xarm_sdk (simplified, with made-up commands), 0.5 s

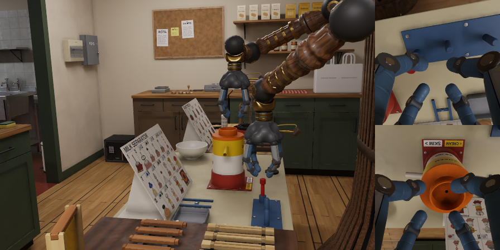R 524 80 1089, 1 1 -100, 70 72 1, 59, tips 0 -38 179, 40 0 179, 0 40 179, -39 0 179. L 396 364 932, -1 0 -100, -59 81 0, 46, tips 0 33 179, 33 0 179, 0 -33 179, -33 0 178. Base. Camera 382 1612 1337, 22 -96 -19, -98 -22 -3
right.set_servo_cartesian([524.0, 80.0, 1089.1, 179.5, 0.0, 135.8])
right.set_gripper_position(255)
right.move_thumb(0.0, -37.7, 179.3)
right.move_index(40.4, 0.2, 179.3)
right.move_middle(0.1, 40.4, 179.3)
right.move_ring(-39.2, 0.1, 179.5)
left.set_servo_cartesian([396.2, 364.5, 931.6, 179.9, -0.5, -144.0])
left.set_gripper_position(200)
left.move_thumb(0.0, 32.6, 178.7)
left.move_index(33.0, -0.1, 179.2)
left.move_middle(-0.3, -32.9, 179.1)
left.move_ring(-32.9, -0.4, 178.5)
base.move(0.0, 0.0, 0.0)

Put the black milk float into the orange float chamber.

right.set_servo_cartesian([437.5, 2.8, 1042.0, 179.9, -0.1, 135.8])
right.set_gripper_position(126)
right.move_thumb(0.0, -23.2, 178.9)
right.move_index(24.8, 0.2, 178.6)
right.move_middle(0.0, 24.9, 178.5)
right.move_ring(-23.5, 0.1, 178.7)
left.set_servo_cartesian([396.0, 363.9, 931.9, 179.8, -0.4, -144.0])
left.set_gripper_position(201)
left.move_thumb(0.0, 33.3, 178.0)
left.move_index(33.3, -0.1, 179.2)
left.move_middle(-0.2, -33.1, 178.8)
left.move_ring(-32.3, -0.7, 178.7)
